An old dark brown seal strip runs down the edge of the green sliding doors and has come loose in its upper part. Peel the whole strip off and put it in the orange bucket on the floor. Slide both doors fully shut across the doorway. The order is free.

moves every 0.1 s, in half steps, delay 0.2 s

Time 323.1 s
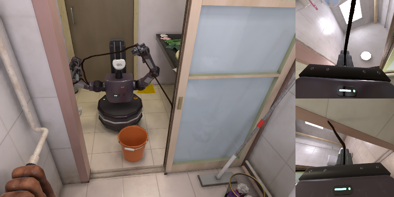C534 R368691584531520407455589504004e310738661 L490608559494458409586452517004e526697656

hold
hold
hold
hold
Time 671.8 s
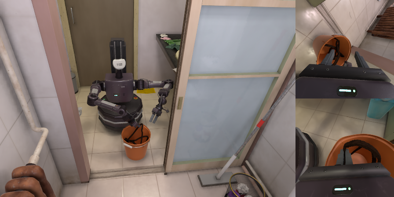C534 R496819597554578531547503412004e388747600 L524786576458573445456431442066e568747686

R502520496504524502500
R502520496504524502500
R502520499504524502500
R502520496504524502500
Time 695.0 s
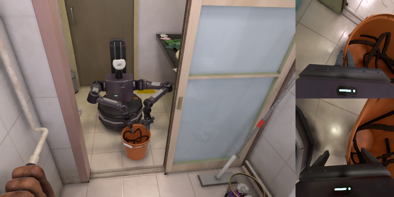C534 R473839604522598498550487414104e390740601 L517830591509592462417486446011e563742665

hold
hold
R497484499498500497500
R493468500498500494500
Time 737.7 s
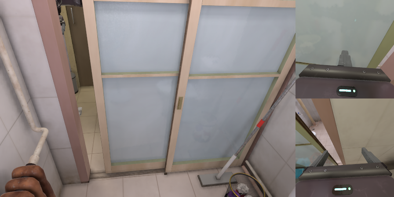C534 R353590560512557419401500486109e307561681 L475586545521519404402500479000e546558637

L603468517494496499500
L602468518494496499500
L603468520496494498500
L603470520497494499500
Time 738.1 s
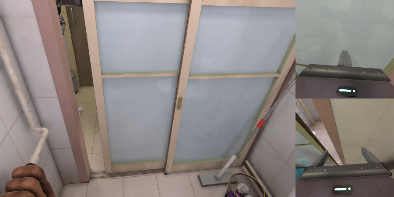C534 R353590560512557419401500486109e307561681 L498580549524516404403500476000e558547652

L602470518496496501500
L602468518494496499500
L602468518496496498500
L600470519496496498500
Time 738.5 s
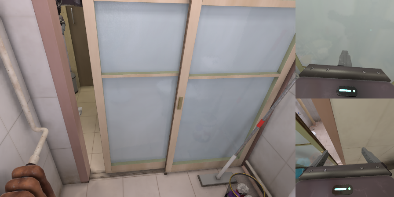C534 R353590560512557419401500486109e307561681 L520573552527513405404499472000e566545672

L600468519494494499500
L600468519494494499500
L599468518496496498500
L600468519496496498500
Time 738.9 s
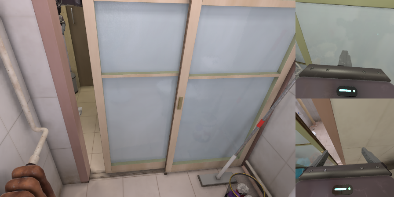C534 R354590560512557419401500486109e307561681 L542566556531510405405500469000e568551689

L602468518496496498500
L600468519496496501500
L600470519496494501500
L599470518496494498500e496514522
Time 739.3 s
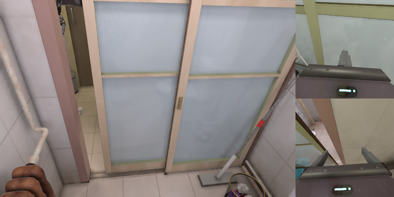C534 R354590560512557419401500486109e307561681 L564559559534506406406500466000e568556700

L599476515496494498500e496514512
L602480511496494498500
L602486508497492499500
L604492507497492499500
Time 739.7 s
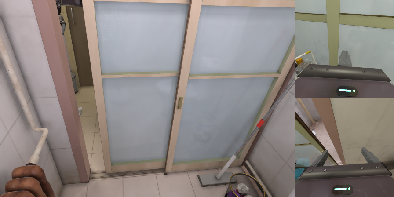C534 R354590560512557419401500486109e307561681 L587554562538503408407500462000e567559703

L603494505497490499500
L603494505499490498500
L600494502499490498500
L599496500497490499500
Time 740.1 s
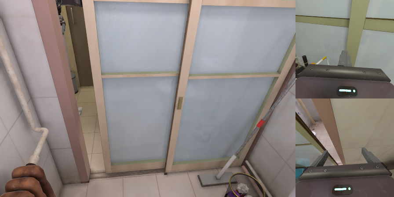C534 R354590560512557419401500486109e307561681 L610553563544502410410499456000e568557700

L592496493497492499500
L584496484499492498500
L568498478499494498500
L552498477500494500500e496474437
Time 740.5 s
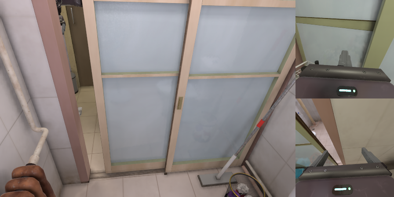C534 R354590560512557418401500486109e307561681 L632552561549500413413499451000e568552691

L534496482
L518492490
L506498498
hold
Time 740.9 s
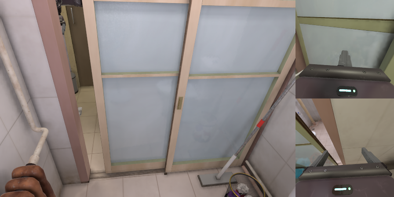C534 R354590560512557419401500486109e307562681 L643552556552500415415500448000e568549681

hold
hold
hold
hold
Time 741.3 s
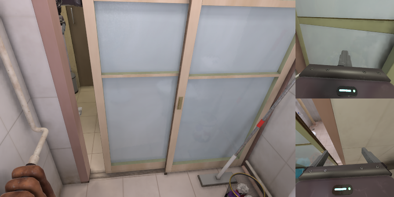C534 R354590560512557418401500486109e307562681 L643552556552500415415499448000e568548681

hold
L494498502
hold
hold
L497496495
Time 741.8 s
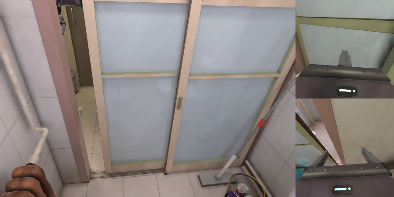C534 R354590560512557419401500486109e307562681 L643552555552500415415499448000e568549681

L499496484
L501498470
L504498456
L505498451
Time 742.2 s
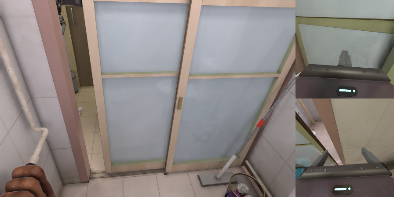C534 R354590560512557418401500486109e307562681 L643552553552500415415499448000e567548676

L505496451
L501496458
L500496468
L499496481
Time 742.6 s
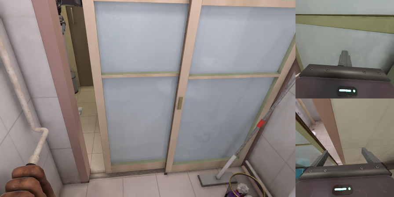C534 R354590560512557419401500486109e307562681 L645552541552500415415500448000e562547661

L501496504500500500510
L499500498500500500505
hold
L497498502
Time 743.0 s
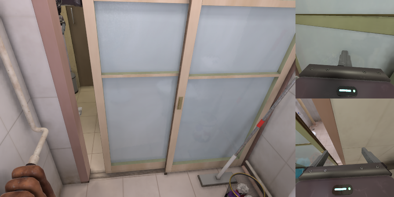C534 R354590560512557418401500486109e307562681 L645552540552500415415500448000e561548659

hold
hold
hold
L496496501
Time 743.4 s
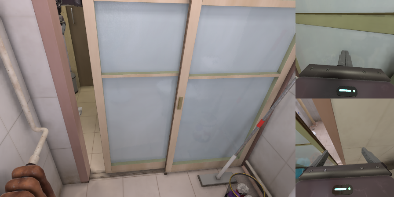C534 R354590560512557419401500486109e307562681 L645552539552500415415499448000e561548659

L495496496500502500500
L490494492499504498500
L483494490499506498500
L474494486500510500500
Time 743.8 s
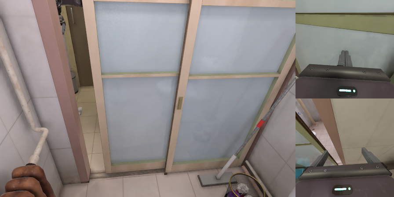C534 R354590560512557418401500486109e307562681 L645552539552500414414500448000e561548658

L460494484500516500500
L446494481499520498500
L443494480501520497500
L446494481500518500500
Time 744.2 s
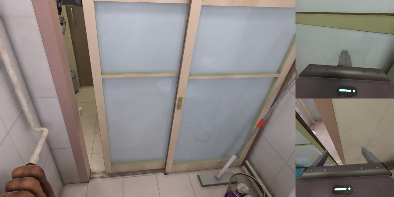C534 R354590560512557418401500486109e307562681 L641552539545500411411500455000e562548660

L456494481500514500500
L466496485500510500500
hold
hold
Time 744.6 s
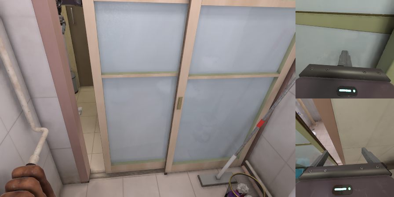C534 R354590561512557418401500486109e307562681 L636552538538500408408499462000e563547663

R497502499
hold
hold
L478496486499506498500
L477496484499508498500
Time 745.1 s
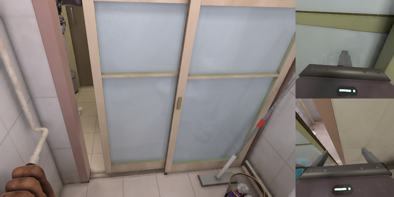C534 R354590561512557418401500486109e307561681 L635552538538500407407499462000e563547663

L472496483502510499500
L465496480502512499500
L454496478500514500500
L445496477500514500500
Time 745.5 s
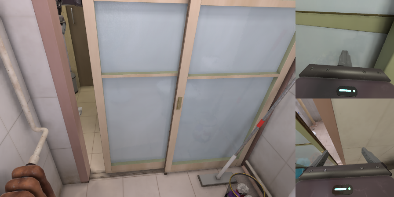C534 R354590561512557418401500486109e307561681 L635552537535500406406500465000e563548663

L441494477500514500500
L438494477499516498500
L441494477499516498500
L447494478500514500500
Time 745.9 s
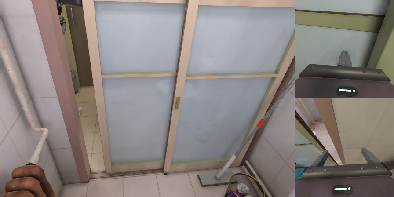C534 R354590561512557418401500486109e307561681 L629552536530500405405499470000e564547665

R496502498 L458494480
L468494481500506500500
L479494483499506498500
hold
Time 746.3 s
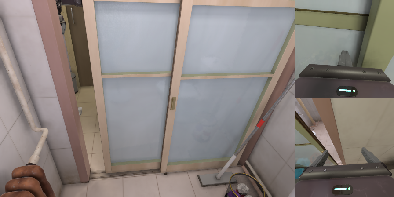C534 R354590561512557418401500486109e307561681 L622552535524500403403500476000e564547667

R497500499
hold
L483494482500502500500
L479494483
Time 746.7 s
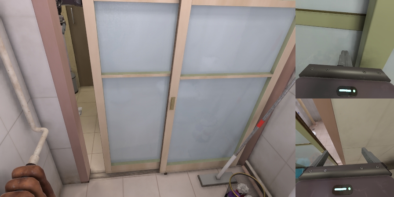C534 R354590561512557418401500486109e307561680 L622552535523500403403500477000e564547667

L470494481
L455494480
L437494478
R492504498 L421494476
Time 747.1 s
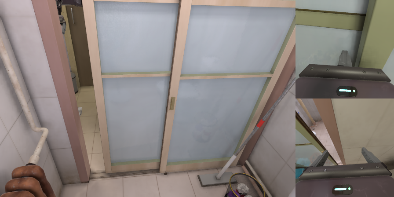C534 R355590560512557418401500486109e307561680 L620552535525500403403500475000e565547669

R490504500 L412494473499508498500
L402494470
L401494471e498490497
L406494472500506500500
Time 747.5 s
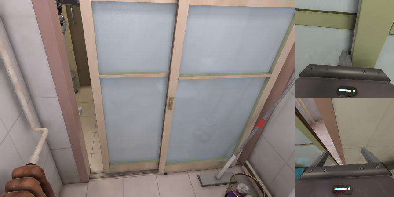C534 R355590561512557418401500486109e307562681 L610552534523500403403500477000e566547672

L414494473
R499502496 L427494477
L431496477
L437496478
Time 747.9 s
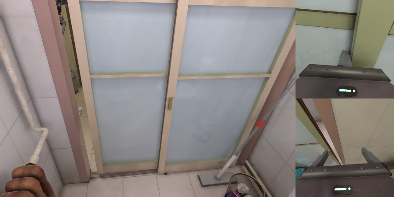C534 R354590561512557418401500486109e307561681 L597552532522500403403500478000e566546673

L438496479
L444494482
L456494489
L469494504
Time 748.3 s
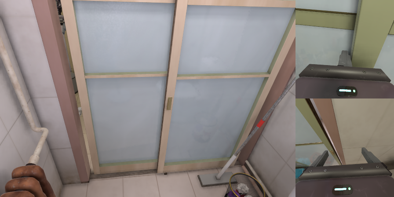C534 R354590561512557418401500486109e307561681 L590552531522500402402500478000e566546673

L485494520
R496498505 L510494539500498500500
R500496507 L537494555500494500500
L570496554498488501500
